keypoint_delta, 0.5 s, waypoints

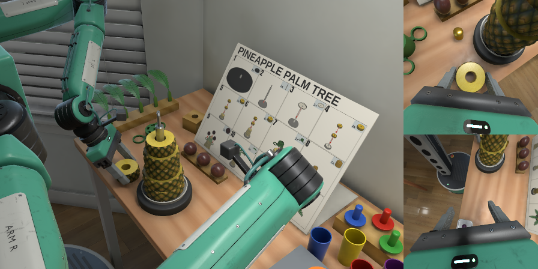R 37 563 457, -44 85 30, 56 0 83, 83. L -196 705 752, 52 85 -4, -7 0 -100, 70. Camera 727, 0 61 79, 100 0 0

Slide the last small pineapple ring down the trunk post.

R500500500 L508430494502499505502498496
